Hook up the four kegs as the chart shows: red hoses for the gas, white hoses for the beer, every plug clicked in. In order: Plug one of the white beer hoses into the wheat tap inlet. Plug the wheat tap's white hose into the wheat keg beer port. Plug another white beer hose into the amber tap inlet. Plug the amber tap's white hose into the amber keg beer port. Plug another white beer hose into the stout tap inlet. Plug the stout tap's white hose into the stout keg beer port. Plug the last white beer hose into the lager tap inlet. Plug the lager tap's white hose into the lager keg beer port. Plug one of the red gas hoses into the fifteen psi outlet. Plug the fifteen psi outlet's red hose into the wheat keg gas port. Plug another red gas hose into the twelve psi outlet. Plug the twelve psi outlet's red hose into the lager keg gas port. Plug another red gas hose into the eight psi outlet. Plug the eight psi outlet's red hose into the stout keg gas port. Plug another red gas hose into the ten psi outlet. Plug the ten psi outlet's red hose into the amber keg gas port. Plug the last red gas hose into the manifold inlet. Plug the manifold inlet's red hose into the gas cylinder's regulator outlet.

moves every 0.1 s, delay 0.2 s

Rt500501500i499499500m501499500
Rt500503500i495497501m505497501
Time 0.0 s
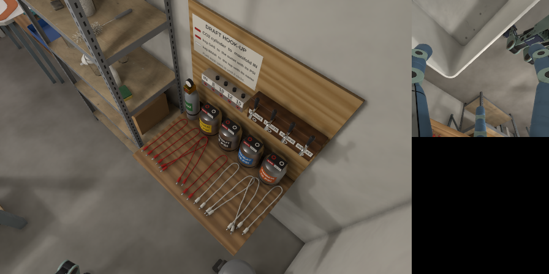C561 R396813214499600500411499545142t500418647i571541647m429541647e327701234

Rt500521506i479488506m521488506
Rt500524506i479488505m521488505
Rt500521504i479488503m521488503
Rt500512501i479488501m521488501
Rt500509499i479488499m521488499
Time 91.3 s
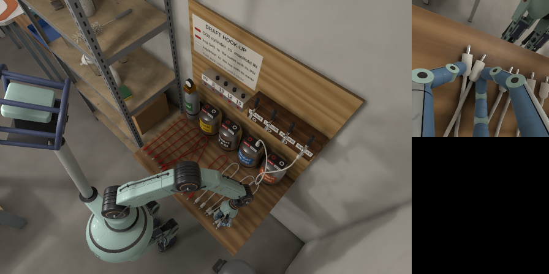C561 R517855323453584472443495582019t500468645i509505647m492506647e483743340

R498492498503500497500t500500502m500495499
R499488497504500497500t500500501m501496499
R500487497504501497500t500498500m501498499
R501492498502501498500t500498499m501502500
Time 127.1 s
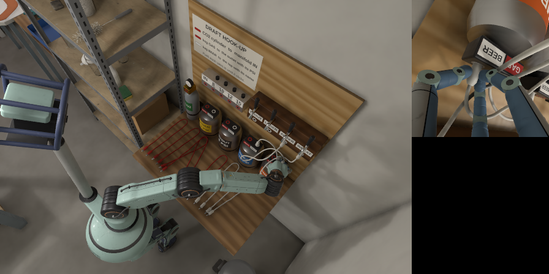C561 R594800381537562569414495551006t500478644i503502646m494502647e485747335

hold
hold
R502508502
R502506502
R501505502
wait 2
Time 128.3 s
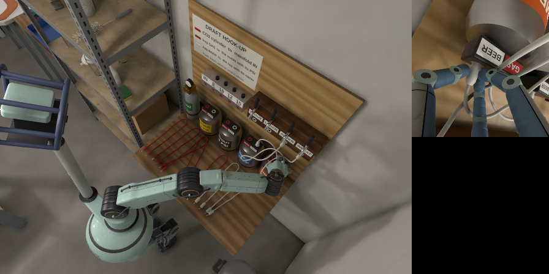C561 R594800381536563569414494551012t500470644i504501645m492502647e485747335

Rt500506502i510503504
Rt500507501i515505505
Rt500504501i509503504
R501505501i513504505
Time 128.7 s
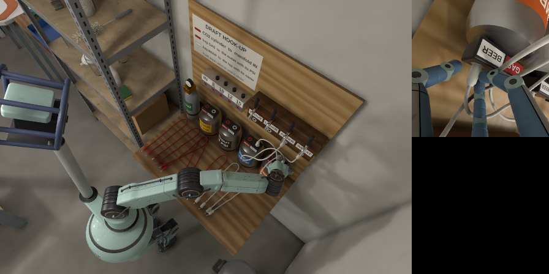C561 R594800381536563569414494551019t500463645i503503644m490504647e486747335

Ri516505506
Ri520506507
Ri523506507
R500504500i524505507
R496498492i508501503m502501499
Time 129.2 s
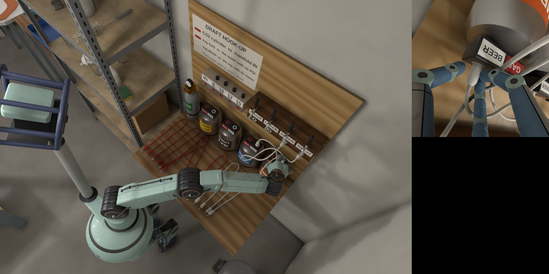C561 R594800381536563569414494551018t500467646i506505646m491505647e486747335

R491491484i500499500
R493491486i495497497m502500498
Ri493498497m500499500
Ri496499498
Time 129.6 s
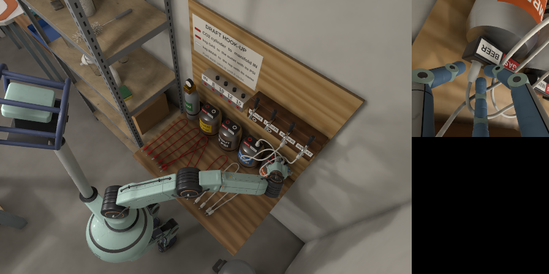C561 R592798377536563569414494551023t500467646i514506649m492506646e484743334

Rt500499500i499500500m498500501
hold
hold
hold
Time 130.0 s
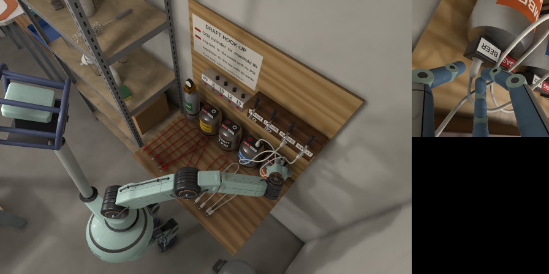C561 R592797376536563569414494551019t500467646i508505646m492505646e483742333

R495492490
R489484478
R483476467
R478472460
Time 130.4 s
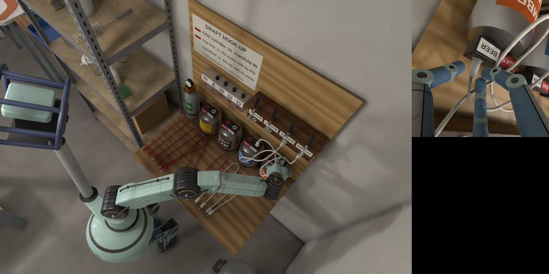C561 R591795374536563569414494551020t500466646i508505647m491505647e482740332

R473474457
R469478455
R464483454500500501500
R463489456501503501500
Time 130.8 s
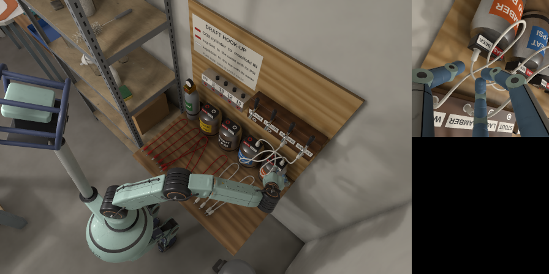C561 R582784358537562569414494551020t500466646i508505647m491505647e474728326

R474497462505513501500
R488503469509524501500
R496509473511530501500
R498513474511531500500
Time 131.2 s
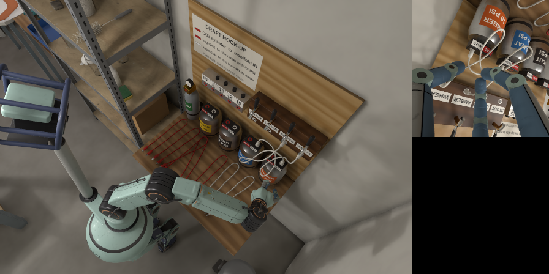C561 R568779339543560568419492559020t500466646i508505647m491505647e462716322

R496516475511531500500
R493518476510530499500
R490520480507528499500
R487522483503526499500
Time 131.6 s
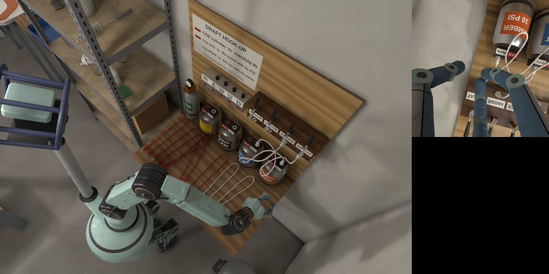C561 R567784328570550551453479586020t500466646i508505647m491505647e453709323

R484524488500523500500
R482525493497520501500
R480527498493516503500
R477528502490513506500
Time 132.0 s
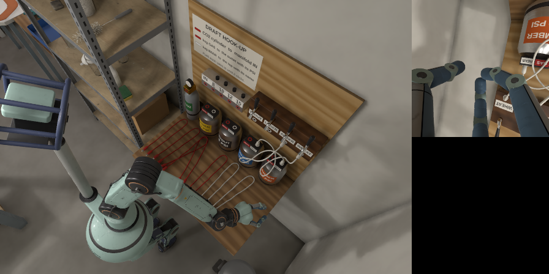C561 R562793319586546523488474596020t500466646i508505647m491505647e448706328

R474530507488509512500
R472532511486505517500
R469533515486499522500
R468534518487494526500
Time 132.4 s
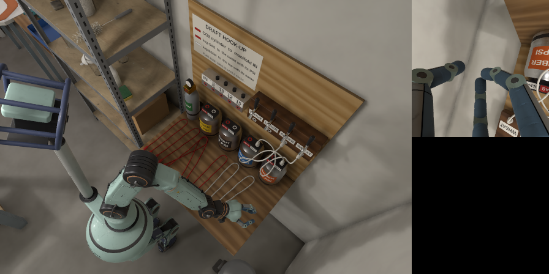C561 R552806319583556500509487599020t500466646i508505647m491505647e445705333

R469531519488489528500
R469528520490486529500
R469524519491484528500
R469523520491482529500
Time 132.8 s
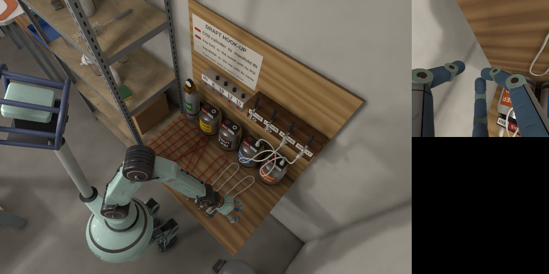C561 R537821326559581492501509600020t500466646i508505647m491505647e444704337

R470521517490482529500
R469520515490483529500
R469518514490483529500
R470517514490482529500
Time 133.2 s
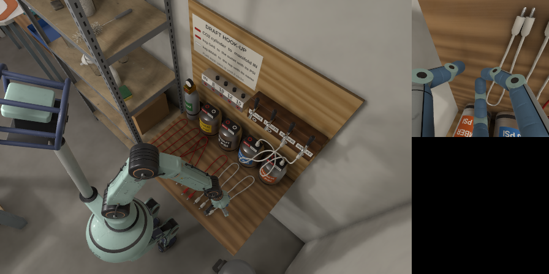C561 R522831334523597489471517594020t500466646i508505647m491505647e448707341

R470516514491483529500
R470515513492484529500
R473516511493485528500
R478520510494488524500
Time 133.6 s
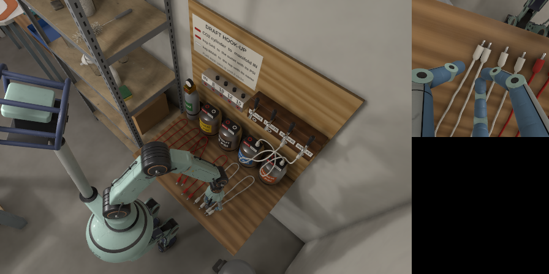C561 R507838340485596477441511580020t500466646i508505647m491505647e457714346

R486524506496493515500
R495525502499497506500
R499516500
R500506500500500500500
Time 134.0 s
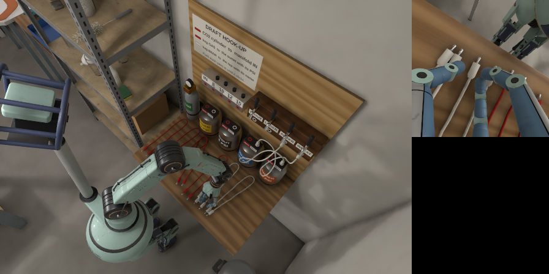C561 R497846343460584464427495568020t500466646i508505647m491505647e467726354

hold
hold
R497505503
R493511505
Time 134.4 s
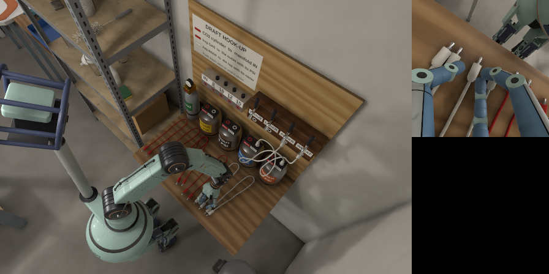C561 R496851343459584463427494568020t500466646i508505647m491505647e469729354

R494512505
R498510502
R500508500
R500507499
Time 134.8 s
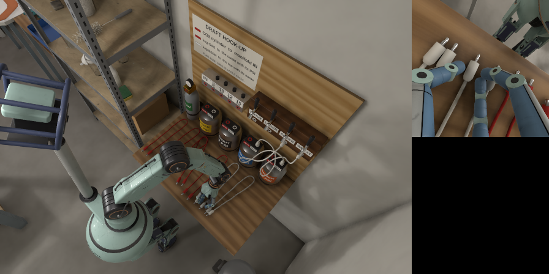C561 R494854345459584463427494568020t500466646i508505647m491505647e470731356

hold
R500502500
Rt500500501m497499502
Rt500501501m496499503
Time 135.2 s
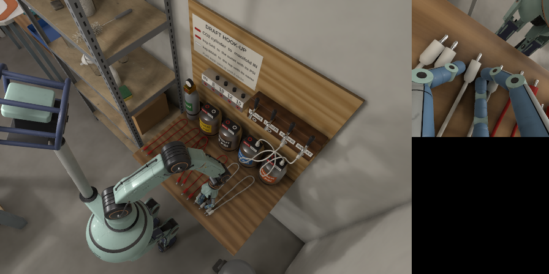C561 R494856345459584463427494568019t500466646i508505647m493505646e471732356

Rt500504501i495497500m503497501
Rt500505500m504497500
Rt500506500
Rt500507499
Rt500506499
Rt500506499
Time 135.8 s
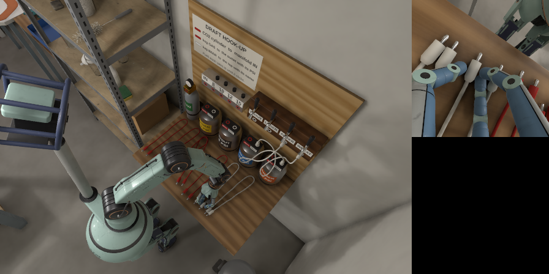C561 R494856345460584463427495568014t500469647i507503648m495503647e471732356

Rt500504499i491497496m506497497
Rt500512495i480490487m516491489
Rt500521491i471485477m526485479
Rt500523489i469484473m529484475
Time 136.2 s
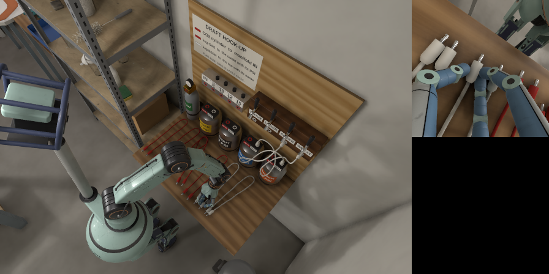C561 R494856345459584463427494568010t500474647i507502648m495503647e471732356

hold
hold
R503488503t500528484i463481463m534481465
R506473506t500529484i462480461m536480463
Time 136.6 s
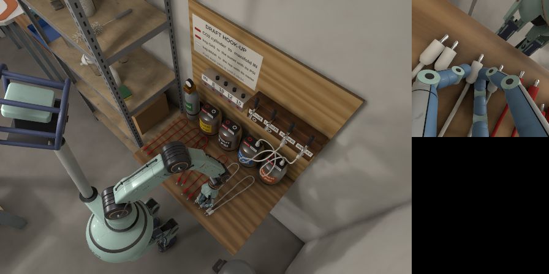C561 R494857345459584463427494568007t500476646i506501647m496501646e471733356

R508458509501500500500t500527485i463481464m534481466
R509449510502500501500t500522490i468484472m529483474
R510443510502500502500
R510440510503500502500t500525487i465482467m532482469
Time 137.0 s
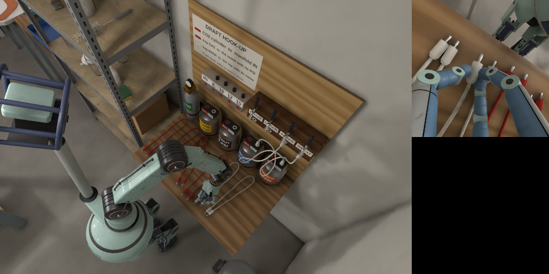C561 R496846347459584464427494568006t500477645i506501647m497502646e467727355

R508439509504500501500t500528484i462481462m535480464
R508439509504500501500t500529483i461480460m536480462
R507440509504500502500
R507440509504500502500
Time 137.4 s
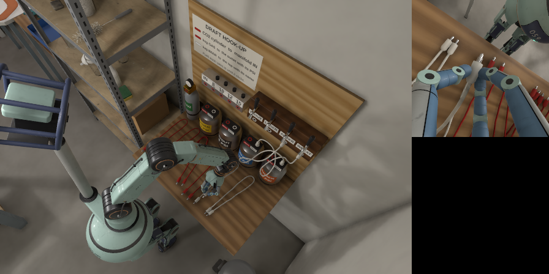C561 R501821352459585468427490567006t500477645i506501647m497502646e458717352

R508440509505500501500t500528484
R508439510506500500500
R508441510507501499500
R508442510508504498500
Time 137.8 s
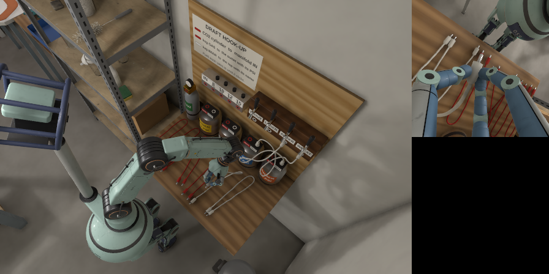C561 R504794356458587474427484566006t500477645i506501647m497502646e451711349

R510444511510510495500
R511449513512517493500
R511456513512525494500
R510464512511530496500
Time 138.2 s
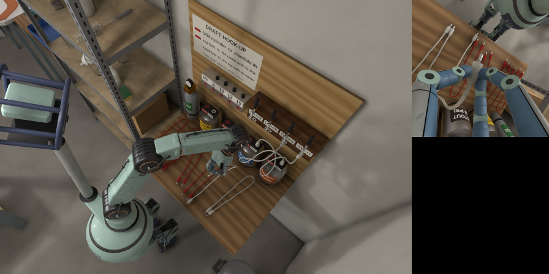C561 R508770361461591487431480569006t500477645i506501647m497502646e448709346

R509472510510532500500
R508475509511534503500
R508478508510534506500
R508478508510533509500
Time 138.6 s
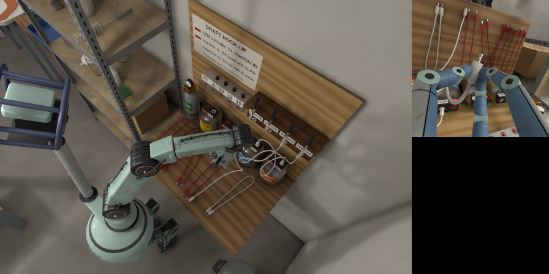C561 R512753368468593517462471588006t500477645i506501647m497502646e447707342

R508479508511532511500
R508479508511530513500
R508478509511529516500
R509478509512528518500
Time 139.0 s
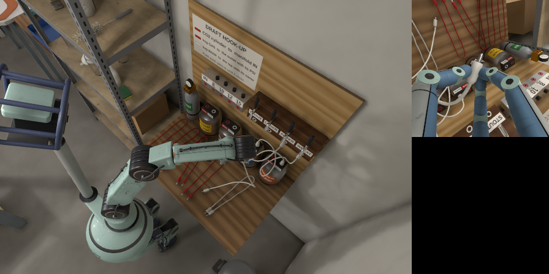C561 R516744372473585545512457589006t500477645i506501647m497502646e448707338

R510479510512526520500
R510480512512524523500
R512485513511521524500
R513489515511520526500
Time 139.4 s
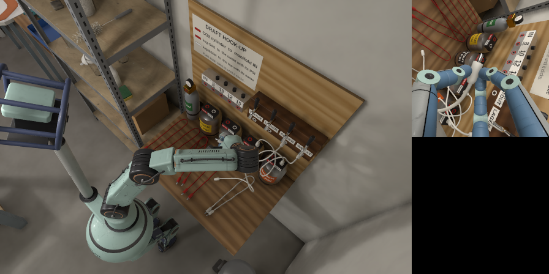C561 R520733377476569568558454567006t500477645i506501647m497502646e449707335

R515493518510519528500
R516498519509518529500
R518503521508517530500
R518506521507515531500
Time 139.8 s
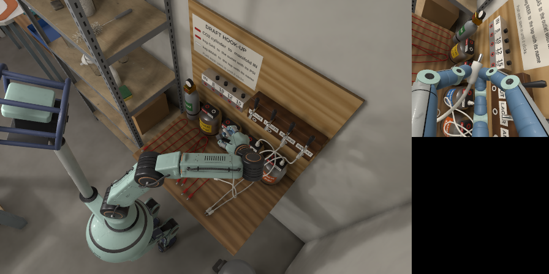C561 R525727384477548584589475539006t500477645i506501647m497502646e454710334

R518509521506514532500
R517513519505512533500
R515518516504510533500
R513523512502508534500
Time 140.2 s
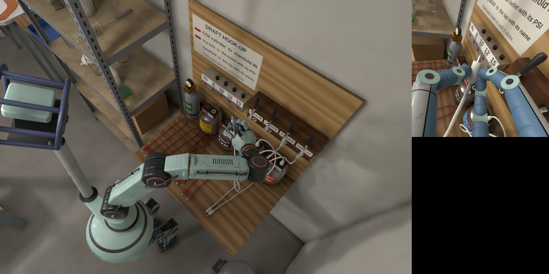C561 R533729393479529593597517516006t500477645i506501647m497502646e459714335

R511526509500506534500
R510528507499504534500
R509531505498503534500
R509533504497502535500
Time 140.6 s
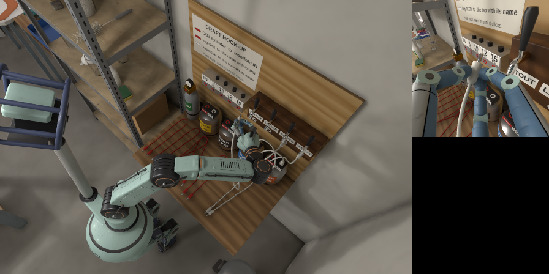C561 R539738399479516596578562506006t500477645i506501647m497502646e465719337

R509533505497502534500t500526487i463481464m534480466
R511534508497502533500t500520491i468484473m528483475
R513534512497501528500i469485474m527484476
R515535516498500523500t500520491
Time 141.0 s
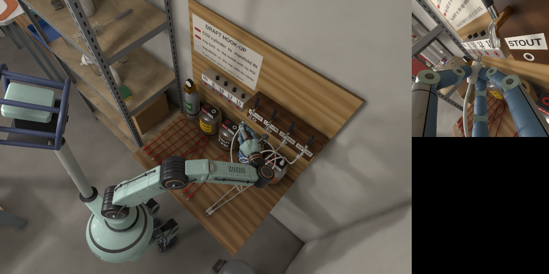C561 R543752401476508597536593501006t500477645i506501647m497502646e473728338

R513530518499500513500
R509522517500501504500
R504512511
hold
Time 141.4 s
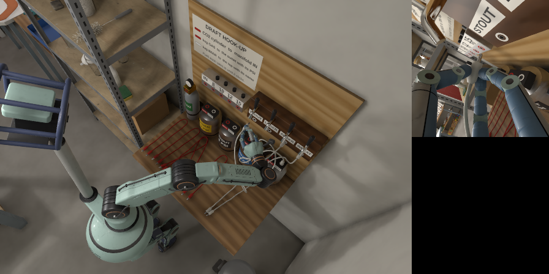C561 R549766408474503597503600498007t500477645i506501647m497502646e481740340

R501500499
hold
R500500500
hold
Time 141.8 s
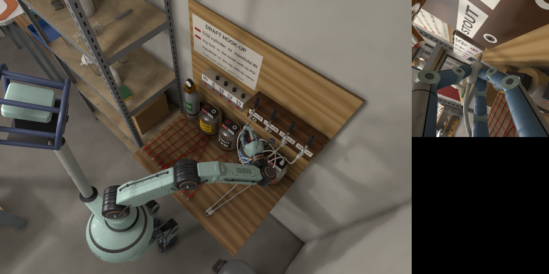C561 R550769410475503597503600498007t500477645i506501647m497502646e482742342

hold
hold
hold
hold
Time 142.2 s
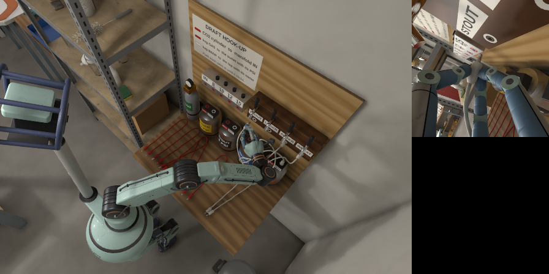C561 R550769410475503597503600498007t500477645i506501647m497502646e482742342

hold
hold
hold
hold
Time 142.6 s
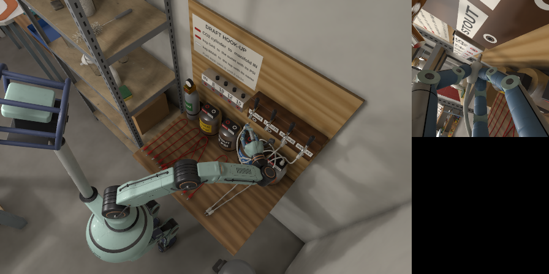C561 R550769410475503597503600498007t500477645i506501647m497502646e482742342

hold
hold
hold
hold
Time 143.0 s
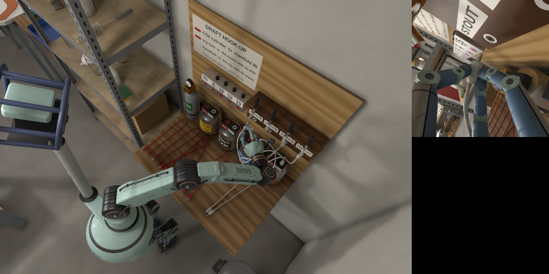C561 R550769410475503597503600498007t500477645i506501647m497502646e482742342

hold
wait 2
R503500502499500502500
R505500505499500504500
R506500506499501505500
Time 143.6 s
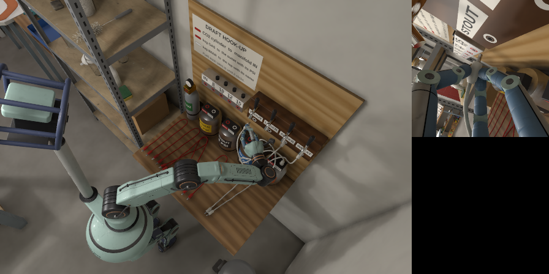C561 R550769411475503597502600497007t500477645i506501647m497502646e482743342

R506499506499502504500
R506499506499501504500
R506499506500501504500
R506500505
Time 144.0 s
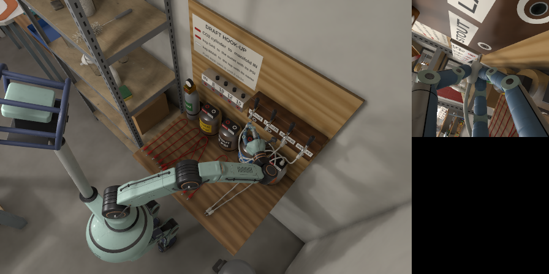C561 R553769413476503597497600496007t500477645i506501647m497502646e483745342

R504500504
R503500503
R503500502
hold
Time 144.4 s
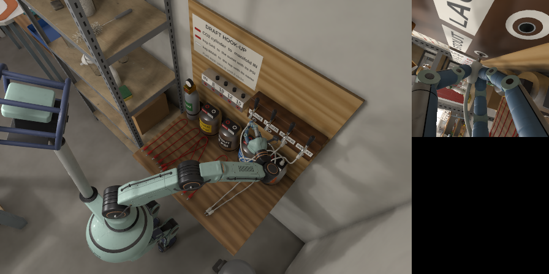C561 R555769415477502597494600496007t500477645i506501647m497502646e485748343

hold
R500500502t500523488i466483469m531482471
Rt500526486i463482465m533480467
R500500501t500529484i461480460m536479462
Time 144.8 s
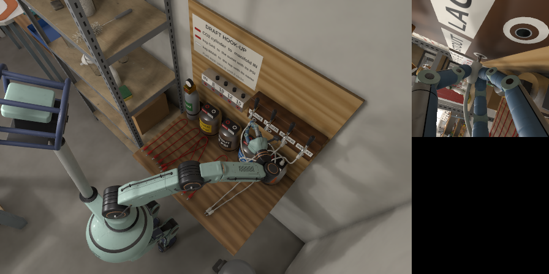C561 R555769415477502597494600496007t500477645i506501647m497502646e485749343

hold
hold
Rm535479462
hold
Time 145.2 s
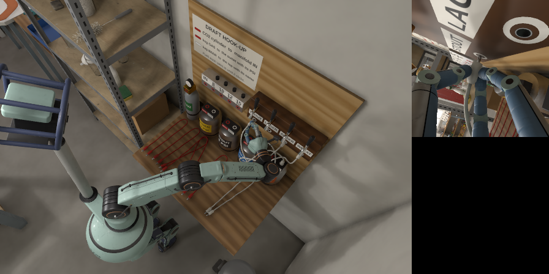C561 R555769415477502597494600496006t500477645i506501647m497502646e485749343

hold
R502500503
R504500505
R505500507
R506500508
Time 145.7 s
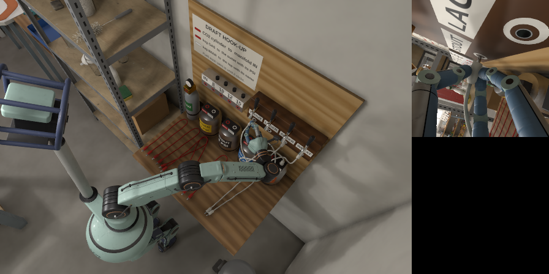C561 R555769415477502597494600496006t500477645i506501647m497502646e485750343

R506500508
R506500509
R506500509
R506500509
